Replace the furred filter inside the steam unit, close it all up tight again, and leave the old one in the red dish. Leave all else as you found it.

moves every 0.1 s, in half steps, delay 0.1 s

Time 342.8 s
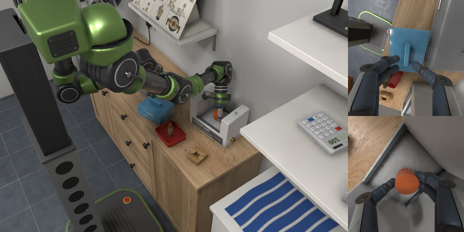C545 R548783533501600509509491599036t500473644i512527646m488527646e498697482 L472770560496600495559506580027t500522646i512479647m488479647e384726517

R496496501501622501500
R496496501500630500500
R496496501500634500500
R496496501501636501500
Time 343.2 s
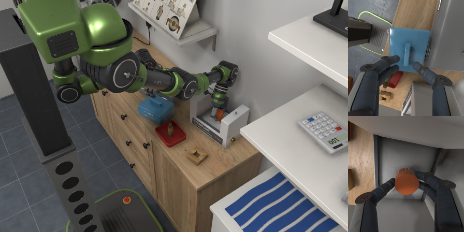C545 R548783534507600507567491573036t500473644i512526646m488526646e503694482 L472770560496600495559506580027t500522646i512479647m488479647e384726517

R497496503501636501500
R497496503501636501500
R499496501501636501500
R499496501501636501500
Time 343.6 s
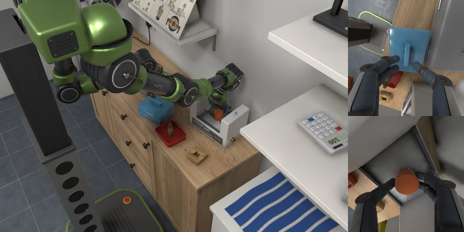C545 R548783534509600501598491517036t500473644i512526646m488526646e502698477 L472770560496600495559506580027t500522646i512479647m488479647e384726517

R500496503501636501500
R500496503501636501500
R500496503503636500500
R501496501503636500500
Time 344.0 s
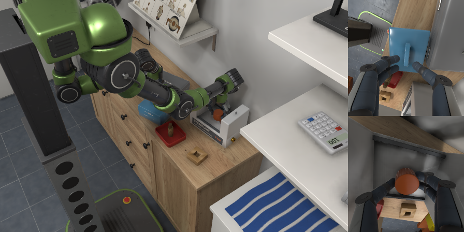C545 R548783534507600494577491437036t500473644i512526646m488526646e495708467 L472770560496600495559506580027t500522646i512479647m488479647e384726517

R501498501503636500500
R501498501501636499500
R501498501501634499500
R501496499501628499500
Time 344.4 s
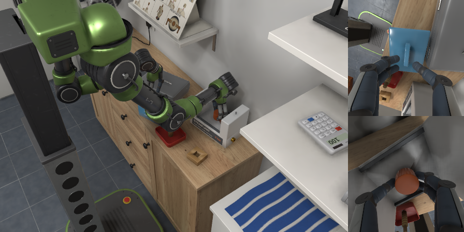C545 R548783534502600491522491403036t500473644i512526646m488526646e490713462 L472770560496600495559506580027t500522646i512479647m488479647e384726517

R501496499503608500500
R500496500503582500500
R500496500501550499500
hold
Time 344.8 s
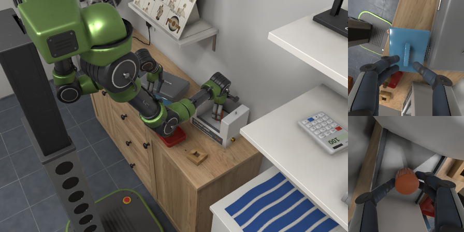C545 R548783534496600492457491410036t500473644i512526646m488526646e484717460 L472770560496600495559507580027t500522646i512479647m488479647e384726517

hold
hold
hold
R500498500t500524491i500479493m500478493
